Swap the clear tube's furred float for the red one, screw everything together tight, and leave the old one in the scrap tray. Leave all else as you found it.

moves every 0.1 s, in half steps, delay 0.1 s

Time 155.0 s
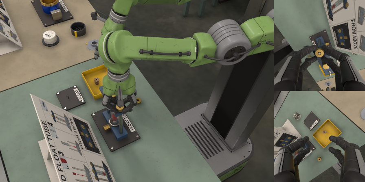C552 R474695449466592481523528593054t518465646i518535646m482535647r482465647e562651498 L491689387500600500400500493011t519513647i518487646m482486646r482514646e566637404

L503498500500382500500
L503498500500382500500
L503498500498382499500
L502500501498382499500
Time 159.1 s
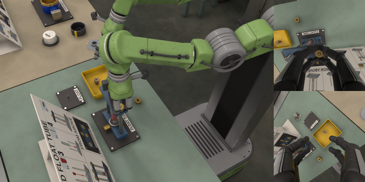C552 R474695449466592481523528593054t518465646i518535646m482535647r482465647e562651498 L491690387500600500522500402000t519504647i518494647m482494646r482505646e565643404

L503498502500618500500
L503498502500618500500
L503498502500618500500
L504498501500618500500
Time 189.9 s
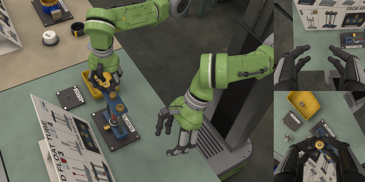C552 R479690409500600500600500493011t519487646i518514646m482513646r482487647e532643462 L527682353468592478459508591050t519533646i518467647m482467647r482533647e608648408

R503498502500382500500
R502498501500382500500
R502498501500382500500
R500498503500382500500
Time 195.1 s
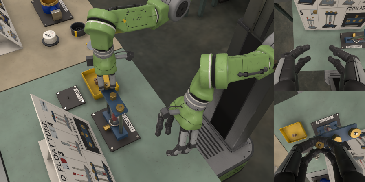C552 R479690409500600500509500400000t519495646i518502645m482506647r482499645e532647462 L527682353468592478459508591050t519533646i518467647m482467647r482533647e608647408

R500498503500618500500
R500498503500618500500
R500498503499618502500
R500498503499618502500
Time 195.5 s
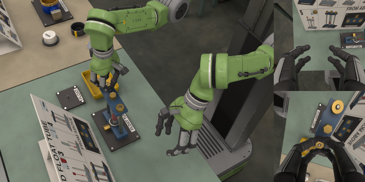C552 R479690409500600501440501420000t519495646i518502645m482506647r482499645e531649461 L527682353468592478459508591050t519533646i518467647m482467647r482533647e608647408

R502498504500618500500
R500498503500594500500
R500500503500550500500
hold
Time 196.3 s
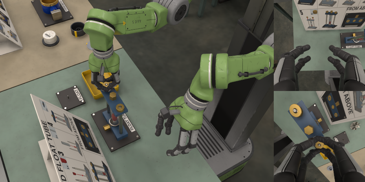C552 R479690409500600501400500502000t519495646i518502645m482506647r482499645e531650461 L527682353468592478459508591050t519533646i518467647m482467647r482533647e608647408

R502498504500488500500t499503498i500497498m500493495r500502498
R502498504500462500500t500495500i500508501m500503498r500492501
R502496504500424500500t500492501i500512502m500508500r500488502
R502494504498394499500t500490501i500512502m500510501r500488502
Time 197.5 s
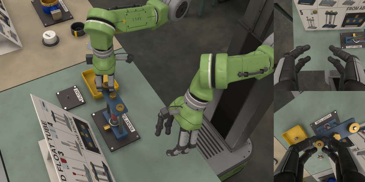C552 R479690409500600500515500401011t519486647i518514647m482514647r482486647e532647462 L527682353468592478459508591050t519533646i518467647m482467647r482533647e608647408

R502498501500382500500
R502498501500382500500e500480503
R502498501500382500500
R502498501498382499500
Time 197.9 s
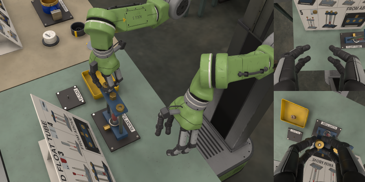C552 R479690409500600500583500445011t519486647i518514647m482514647r482486647e532644462 L527682353468592478459508591050t519533646i518467647m482467647r482533647e608647408

R502500504498382499500
R500498503499382502500
R502498504499382502500
R503498502500382500500
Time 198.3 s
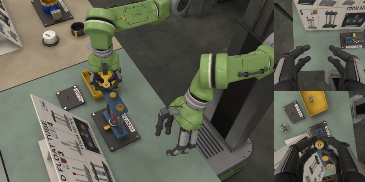C552 R479690409500600500597500525011t519486647i518514647m482513647r482486647e532641463 L527682353468592478459508591050t519533646i518467647m482467647r482533647e608647408

R502498501500382500500
R502498501500382500500
R500498503500382500500
R500498503500382500500
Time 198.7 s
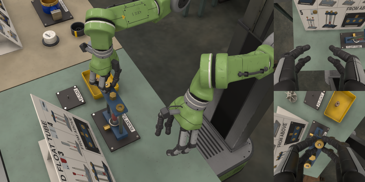C552 R479690409501600500547500588011t519486647i518514647m482513647r482486647e533638463 L527682353468592478459508591050t519533646i518467647m482467647r482533647e608647408

R502498504499382502500
R503500502499382502500
R502500501500382500500
R502500501500382500500
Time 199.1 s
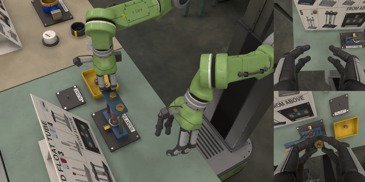C552 R479690409500600500475500597011t519486647i518514647m482513647r482486647e533635463 L527682353468592478459508591050t519533646i518467647m482467647r482533647e608647408

R500500503498382499500
R502500504500408500500
R500498503500452500500
R502498501500486500500
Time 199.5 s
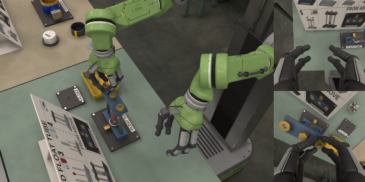C552 R479690409500600500412500548011t519486647i518514647m482513647r482486647e533632463 L527682353468592478459508591050t519533646i518467647m482467647r482533647e608647408

hold
hold
hold
Rt500503500i500497500m500497500r500503500
Rt500505500i500495500m500495500r500505500
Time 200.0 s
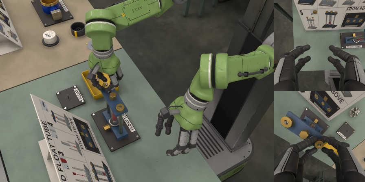C552 R479690409500600501407500537011t519487647i518514647m482513647r482486647e533631463 L527682353468592478459508591050t519533646i518467647m482467647r482533647e608647408

Rt500505500i500495500m500495500r500505500
Rt500505500i500495500m500494500r500505500
Rt500505500i500495500m500494500r500505500
R502498504500508500500t500501499i500498499m500498499r500502499
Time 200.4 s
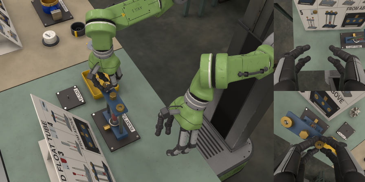C552 R479690409500600501407500537001t519492647i518509647m482508647r482491647e533631463 L527682353468592478459508591050t519533646i518467647m482467647r482533647e608647408

R502498504500522500500t500507497i500490496m500490496r500510496
R502500504500558500500t500512495i500483492m500483492r500517492
R500498503500594500500t500509497i500487495m500488495r500512495
R502498504500614500500t499509496i500486494m500487494r500513494
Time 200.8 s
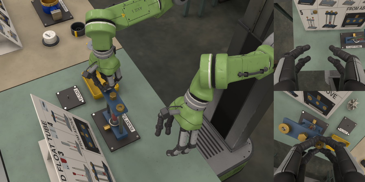C552 R479690409500600501415500553000t519494646i518506646m482505647r482494646e533632463 L527682352468592478459508591050t519533646i518467647m482467647r482533647e608647408

R503498502500618500500t499510495i500485493m500485493r500515493
R503498502500618500500t500512494i500483491m500483491r500517492
R502498501500618500500t500513493i500481490m500481490r500519490
R500498503500618500500t500514493i500480489m500480489r500520490
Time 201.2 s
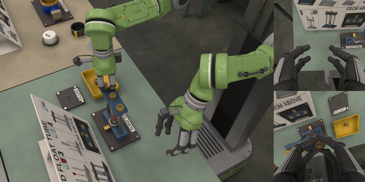C552 R479690409501600500481500598000t519495647i518506647m482505647r482494646e533636463 L527682353468592478459508591050t519533646i518467647m482467647r482533647e608647408

R502498504500618500500
R502498504502618501500
R500498503502620501500
R500498503500620500500
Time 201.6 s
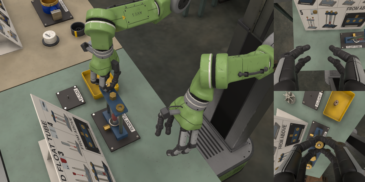C552 R479690409500600500568500573000t519495646i518506646m482505646r482495646e533640463 L527682353468592478459508591050t519533646i518467647m482467647r482533647e608647408

R500498503500618500500
R500498503500618500500
R500498503500618500500
R502498504500618500500
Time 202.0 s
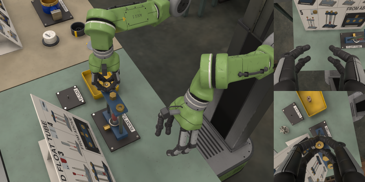C552 R479690409500600500600500498000t519495646i518506646m482505647r482495646e532643463 L527682353468592478459508591050t519533646i518467647m482467647r482533647e608647408

R500498503500618500500
R500500503500618500500
R502498504500618500500
R502498504500620500500
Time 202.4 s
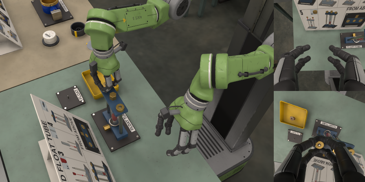C552 R479690409500600500566500425000t519495646i518506646m482505647r482495646e532646462 L527682353468592478459508591050t519533646i518467647m482467647r482533647e608647408

R502498504500618500500
R502498504500618500500
R502498504500618500500
R502498504500618500500
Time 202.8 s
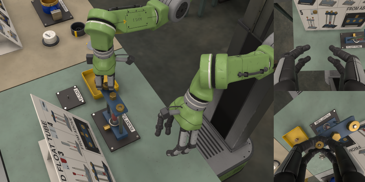C552 R479691409500600500488500401000t519495646i518506646m482505647r482495646e532648462 L527682352468592478459508591050t519533646i518467647m482467647r482533647e608647408

R502498504500618500500
R502498504500618500500
R502498504500620500500
R502498504500620500500
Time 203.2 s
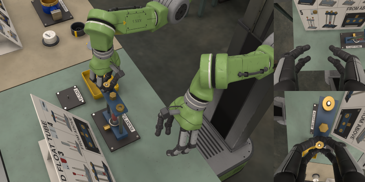C552 R479691409500600501425500434000t519495646i518506646m482505647r482495646e531649461 L527682352468592478459508591050t519533646i518467647m482467647r482533647e608647408

R502498504499612502500
R502498504499572502500
R502498504500528500500
Rt499511494i500483491m500483491r500516491
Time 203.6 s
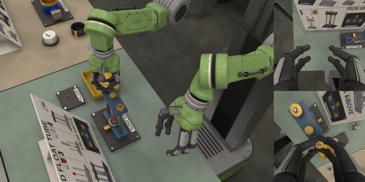C552 R479691409500600501400500501000t519495646i518506646m482505647r482495646e531650461 L527682352468592478459508591050t519533646i518467647m482467647r482533647e608647408

Rt499513493i500481490m500481490r500518490
Rm500480490r500519490
R502498504500492500500t500508496i500487493m500486493r500513493
R502498504500478500500t500499499i500498498m500499498r500501498
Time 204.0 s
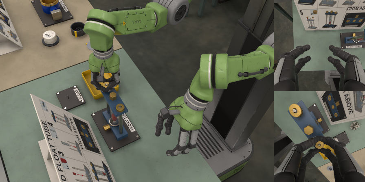C552 R479691409500600501400500502000t519495646i518506646m482505647r482495646e531650461 L527682352468592478459508591050t519533646i518467647m482467647r482533647e608647408

R502498504500442500500t500492500i500507500m500507500r500493500
R502496504498406499500i500507500m500508500r500493500
R502494504498386499500t499494501i500506501r500494501
R500494503500382500500
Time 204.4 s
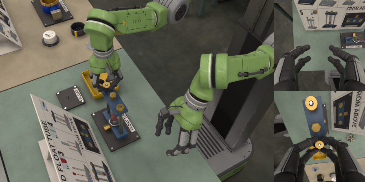C552 R479690409500600500410500455008t519488646i518512646m482511646r482489646e531650461 L527682353468592478459508591050t519533646i518467647m482467647r482533647e608647408

R502496501499382502500t500499500i500501500
R502498501500382500500
R503500502500382500500e500484503
R500498503500382500500
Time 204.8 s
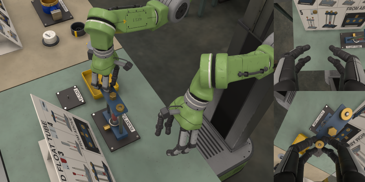C552 R479690409500600500463500407011t519487646i518513647m482513646r482487647e532648462 L527682353468592478459508591050t519533646i518467647m482467647r482533647e608647408

R503498502500380500500
R500498503500382500500
R502498501500382500500
R500498503500382500500
